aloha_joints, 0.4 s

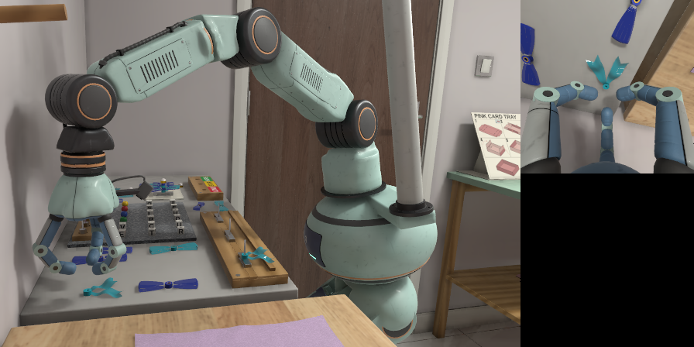R joints -38 49 59 -7 63 -45, 493 398 40, 0 0 -100, 7 100 0, 30, tips 0 -23 133, 20 11 132, -20 11 132. Torso joints 177. Base. Camera 333 1022 314, -15 -97 -19, -99 14 4
[-0.660, 0.852, 1.029, -0.127, 1.108, -0.789, 0.21, 0.000, -0.023, 0.133, 0.020, 0.011, 0.132, -0.020, 0.011, 0.132, 0.177, 0.000, 0.000, 0.000]

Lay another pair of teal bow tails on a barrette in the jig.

[-0.657, 0.866, 1.017, -0.127, 1.105, -0.792, 0.21, 0.000, -0.023, 0.133, 0.020, 0.011, 0.133, -0.020, 0.012, 0.132, 0.177, 0.000, 0.000, 0.000]
